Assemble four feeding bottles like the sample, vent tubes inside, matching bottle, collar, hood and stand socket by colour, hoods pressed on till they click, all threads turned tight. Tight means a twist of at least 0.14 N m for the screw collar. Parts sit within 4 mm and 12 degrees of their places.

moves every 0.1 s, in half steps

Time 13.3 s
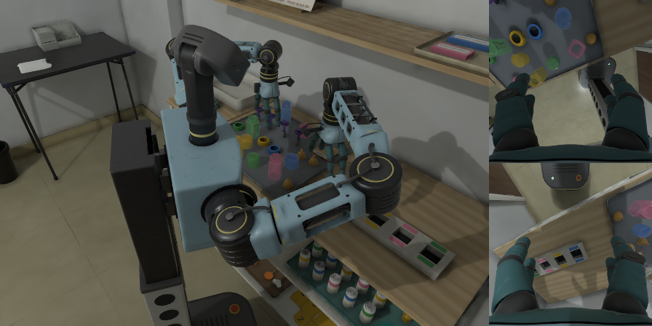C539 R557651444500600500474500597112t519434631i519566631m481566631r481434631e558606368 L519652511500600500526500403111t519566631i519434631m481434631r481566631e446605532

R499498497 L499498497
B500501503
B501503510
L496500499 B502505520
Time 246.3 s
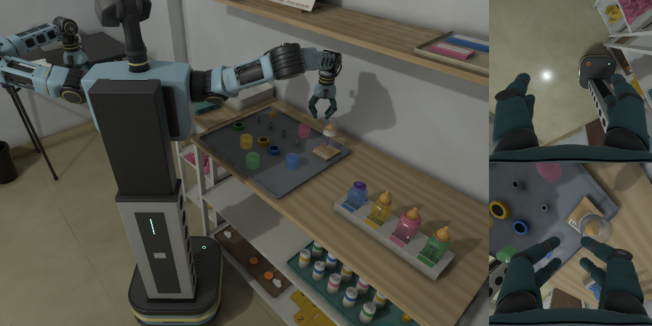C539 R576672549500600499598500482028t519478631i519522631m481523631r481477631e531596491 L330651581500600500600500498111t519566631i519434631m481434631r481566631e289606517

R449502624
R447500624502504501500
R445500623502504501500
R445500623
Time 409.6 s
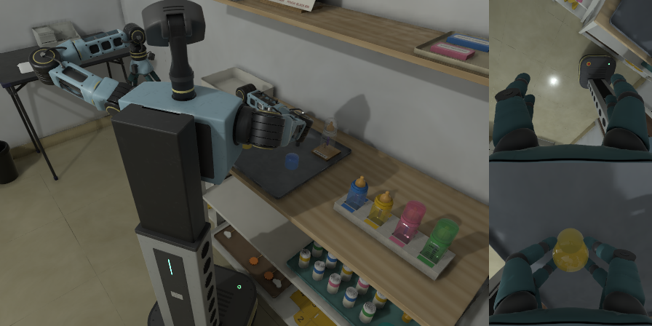C539 R501712563500600499593500536035t519475630i519525631m481526631r481475630e545657500 L401652559500600500593500464111t519566631i519434631m481434631r481566631e341607512

hold
R504480495
R510458489
R531438468e544478483
R554432444
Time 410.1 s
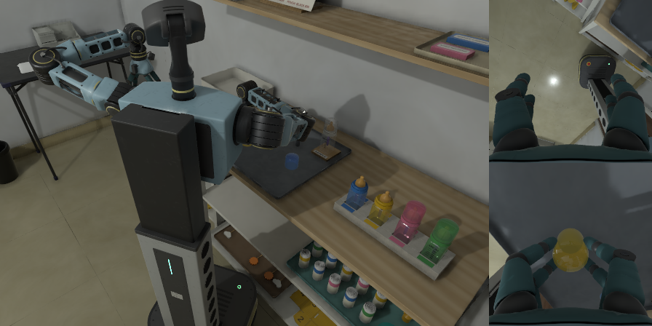C539 R503707561500600500593500536035t519475630i519525631m481526631r481475630e547656499 L401652559500600500593500464111t519566631i519434631m481434631r481566631e341607512

R574438421
R587448408
R591458401
R593462400
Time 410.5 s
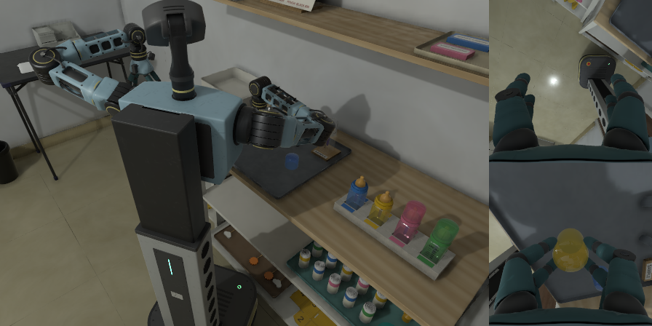C539 R516697547500600501593500536035t519475630i519525631m481526631r481475630e562653487 L401652559500600500593500464111t519566631i519434631m481434631r481566631e341607512

R594464398
R594466398e572462389
R594466398
R594466398
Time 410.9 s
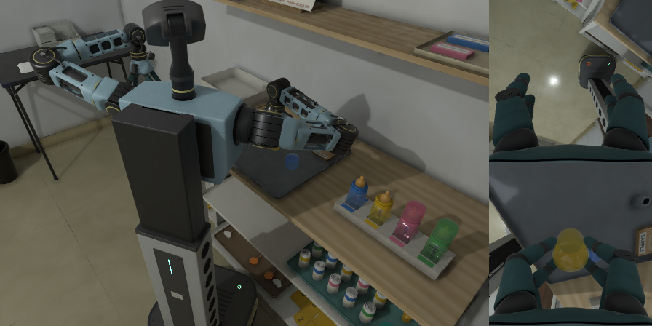C539 R532691530500600501593500536035t519475630i519525631m481526631r481475630e575648467 L401652559500600500593500464111t519566631i519434631m481434631r481566631e341607512

R594464398
R593466400
R593464400
R593466400
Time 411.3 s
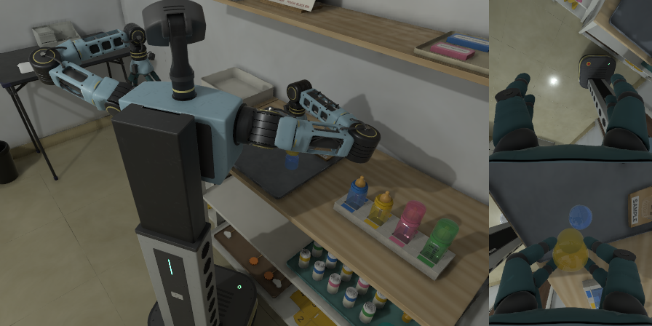C539 R548685513500600501593500536035t519475630i519525631m481526631r481475630e581637444 L401652559500600500593500464111t519566631i519434631m481434631r481566631e341607513

R594464398
R594464398
R592464399
R591464401e442422387
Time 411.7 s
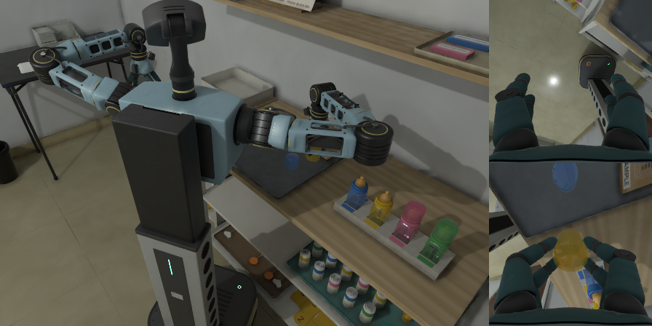C539 R564679496500600500593500536035t519475630i519525631m481526631r481475630e576620421 L401652559500600500593500464111t519566631i519434631m481434631r481566631e341607513

R591464401e435434401
R593464402e434448413
R593464400e435456428
R592464399e439468440
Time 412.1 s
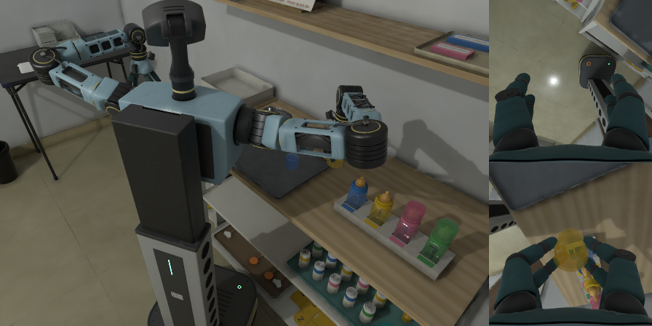C539 R580673480500600500593500536035t519475630i519525631m481526631r481475630e565609405 L401652559500600500593500464111t519566631i519434631m481434631r481566631e341607513

R592466399e447478451
R591466401
R592466399
R591468401
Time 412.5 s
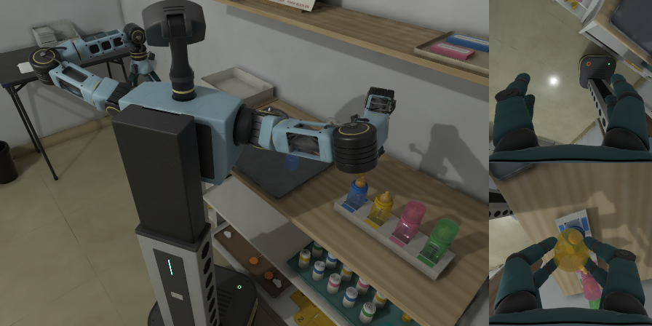C539 R594668465500600500593500536035t519475630i519525631m481526631r481475630e556606397 L401652559500600500593500464111t519566631i519434631m481434631r481566631e341607513

R591482401
R587498408
R565520431
R541534457
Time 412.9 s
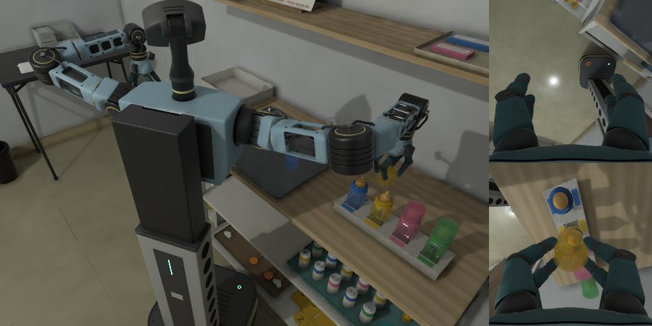C539 R610666447499600501593501536035t519475630i519525631m481526631r481475630e554606396 L401652559500600500593500464111t519566631i519434631m481434631r481566631e341607513

R519530479
hold
hold
R498500499
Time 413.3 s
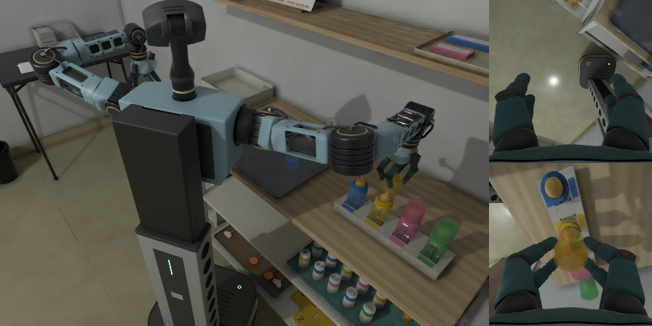C539 R613670444500600500593500536035t519475630i519525631m481526631r481475630e554606396 L401652559500600500593500464111t519566631i519434631m481434631r481566631e341607513

hold
R498500499
hold
R497500501
R495500503
hold
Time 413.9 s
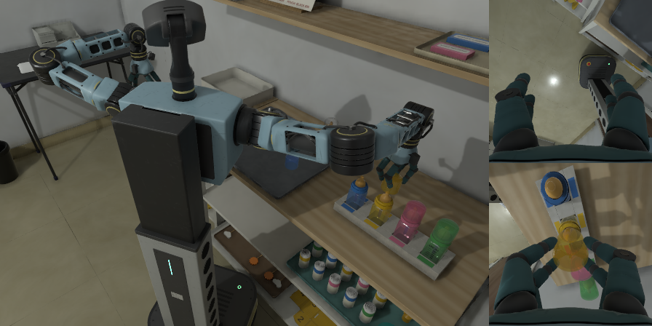C539 R612670445500600500593500536035t519475630i519525631m481526631r481475630e554606396 L401652559500600500593500464111t519566631i519434631m481434631r481566631e341607513

hold
hold
hold
R501514490515500505500
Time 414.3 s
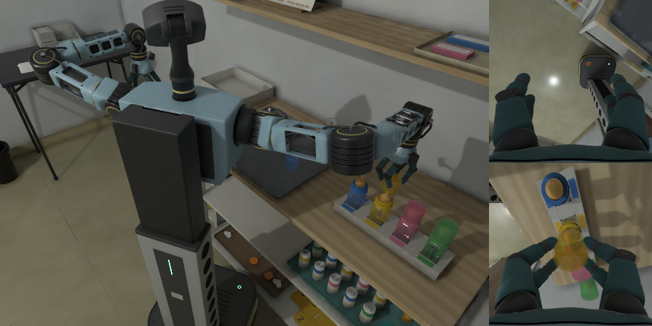C539 R612670445500600500593500536035t519475630i519525631m481526631r481475630e554606396 L401652559500600500593500464111t519566631i519434631m481434631r481566631e341607513

R504530482529500509500
R508546475537500514500
R509548473537500514500
R507542479530500512500
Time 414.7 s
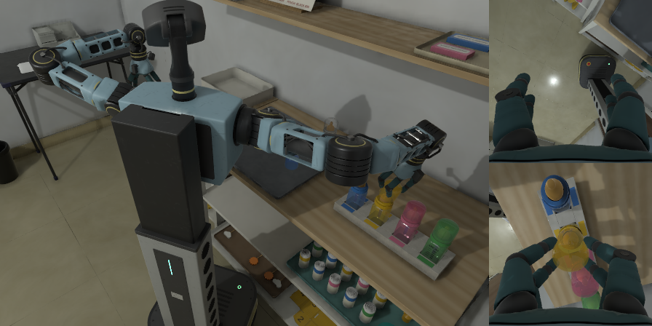C539 R613678441492598520593500536035t519474630i519526631m481526631r481474630e553611393 L401652559500600500593500464111t519566631i519434631m481434631r481566631e341607513

R504530489519500506500
R499518496
hold
R497502503t500524492i500462481r500537482
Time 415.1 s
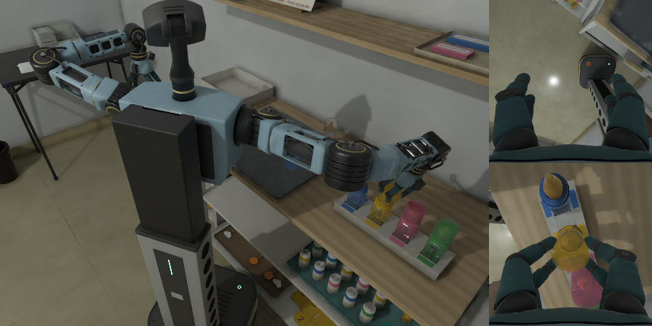C539 R614681441490596526593500536037t519474630i519527631m481527631r481473631e552614392 L401652559500600500593500464111t519566631i519434631m481434631r481566631e341607513

R496500507
R494500511
R494500511
R495500509498500499500
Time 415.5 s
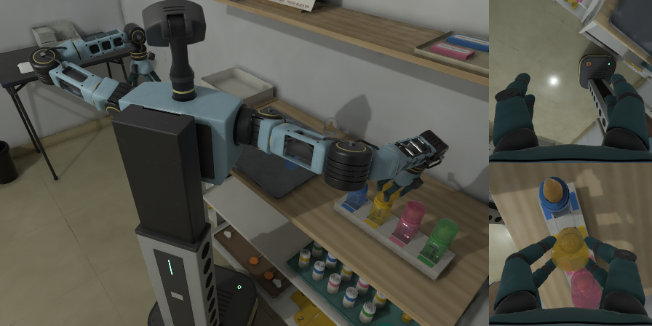C539 R613681442490596526593500536037t520473630i519527631m481527631r481473631e552614392 L401652559500600500593500464111t519566631i519434631m481434631r481566631e341607513

R496500507494500498500
R495502509483500493500
R494504513472500489500
R493504515464500486500
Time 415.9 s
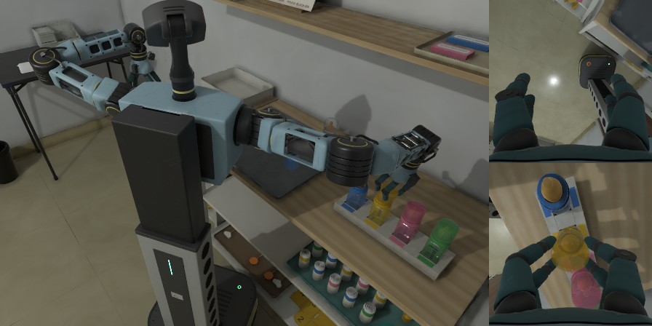C539 R612682444494599515593500536038t520473630i519527631m481527631r481473631e553612393 L401652559500600500593500464111t519566631i519434631m481434631r481566631e341607513

R493506515466500487500
R495506509476500490500
R497506503485500493500
R499506497
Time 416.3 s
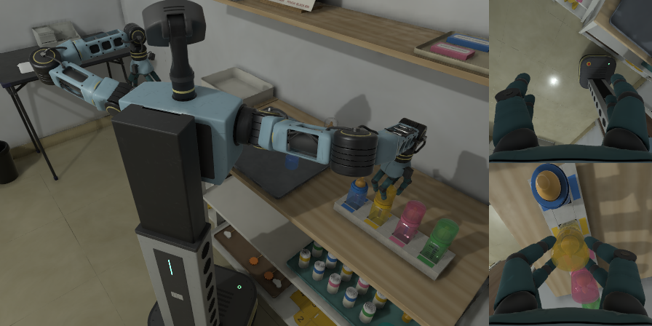C539 R612683445500600501593500536038t520473630i519527631m481527631r481473631e556608396 L401652559500600500593500464111t519566631i519434631m481434631r481566631e341607513

R499506496
hold
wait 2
R498508499
R499516497
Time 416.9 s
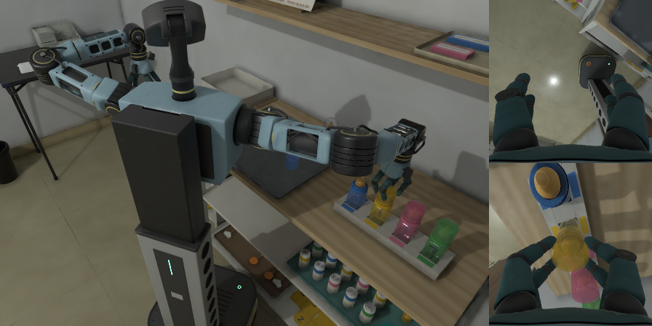C539 R612683445501600500593499536038t520473630i519527631m481527631r481473631e556608396 L401652559500600500593500464111t519566631i519434631m481434631r481566631e341607513

R499524497
R500532500499500502500
R500534500t499525491i500462482
hold
